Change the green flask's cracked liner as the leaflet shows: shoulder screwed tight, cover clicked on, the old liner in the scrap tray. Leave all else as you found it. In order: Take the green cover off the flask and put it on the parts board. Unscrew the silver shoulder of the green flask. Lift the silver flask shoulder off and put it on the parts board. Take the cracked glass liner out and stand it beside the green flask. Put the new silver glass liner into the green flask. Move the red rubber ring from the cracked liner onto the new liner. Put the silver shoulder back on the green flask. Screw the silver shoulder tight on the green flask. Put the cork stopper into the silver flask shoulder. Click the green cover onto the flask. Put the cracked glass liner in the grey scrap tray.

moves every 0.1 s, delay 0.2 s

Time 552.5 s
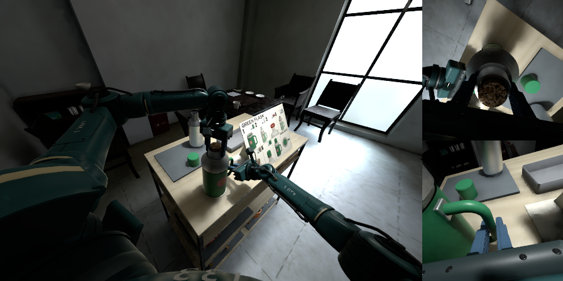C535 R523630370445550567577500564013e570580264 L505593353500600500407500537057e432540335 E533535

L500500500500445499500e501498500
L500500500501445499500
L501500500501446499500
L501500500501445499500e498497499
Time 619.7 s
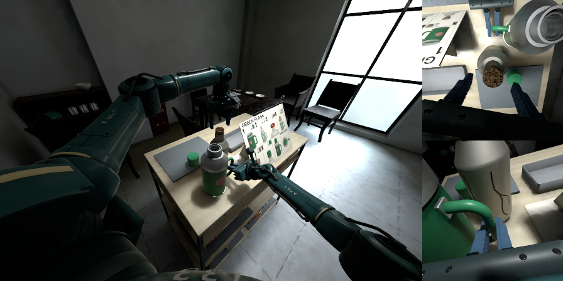C535 R523630370444550567577500564013e571580264 L511583388500600500408500462071e456532337 E533535

L500514499
L500516499
L500513500
L500507500
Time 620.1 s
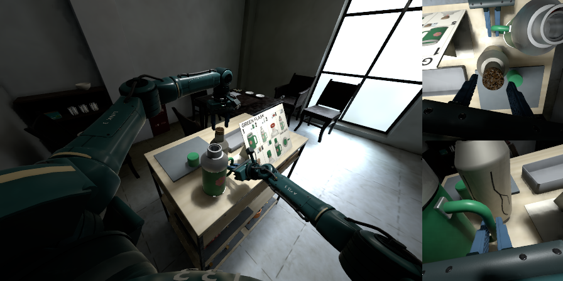C535 R523630370444550567577500564013e571580264 L511587388500600500408500462053e455535338 E533535

hold
hold
L499500500500500500460
L499500500500500500460
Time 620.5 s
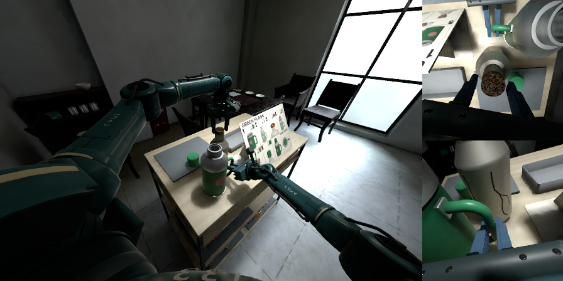C535 R523630370444550567577500564013e571580264 L511590388500600500408500462053e455536338 E533535

L500500500500500500460
L500500500500500500490
L500500500500500500490
L500500500500500500490
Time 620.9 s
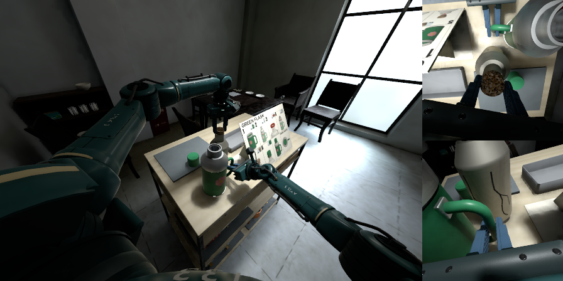C535 R523630370444550567577500564013e571580265 L511590388500600500408500462040e455536338 E533535

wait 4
L500484500e502490499
L499469497e500483498
L497464485e489482497
L494468471e476485496
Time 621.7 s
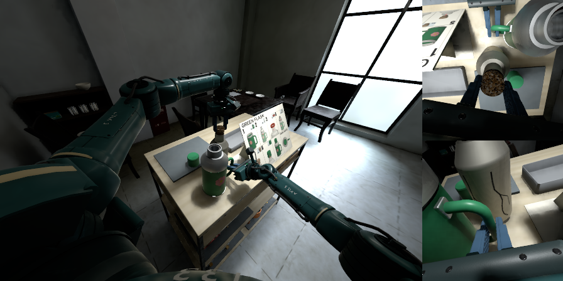C535 R523630370444550567577500564013e570580264 L511584387500600500408500462040e455532337 E533535

L490477459e467489495
L489487451e465493494
L489496447499499500500e466497493
L490503449
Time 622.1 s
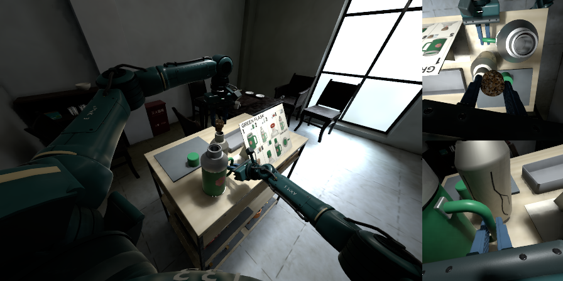C535 R523630370444550567577500564013e571580264 L508574374500600501408500462040e446528336 E533535

L493512462
L496518477
L498514489
hold
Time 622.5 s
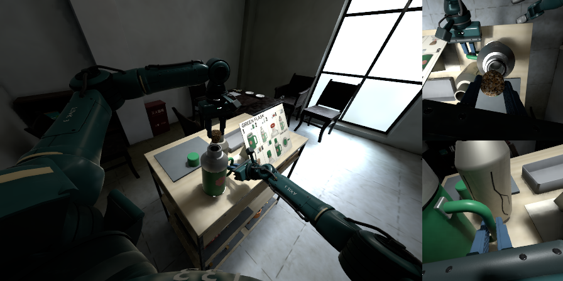C535 R523630370445550567577500564013e571580265 L505576356500600501408500461040e434528333 E533535

hold
hold
L500503500
L499506500
L498509500
